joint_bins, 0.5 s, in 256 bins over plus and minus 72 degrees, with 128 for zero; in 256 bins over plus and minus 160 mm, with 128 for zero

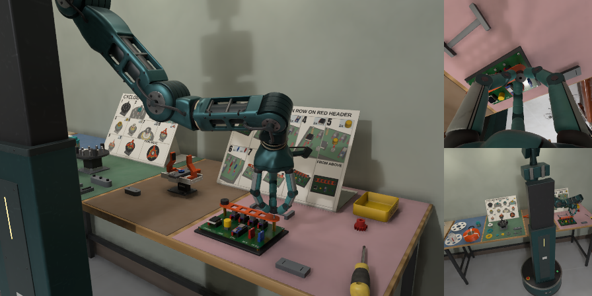R joints 85 38 56 39 -106 78, 190 -472 78, 0 -1 -100, -91 -42 1, 16, tips 0 -13 152, 18 10 153, -13 8 152. Torso joints 737. Base. Camera -536 -793 414, 82 52 -24, 53 -85 -2

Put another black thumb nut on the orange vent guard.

128 129 125 128 129 127 2 128 128 128 128 128 128 129 129 128 128 128 128 128
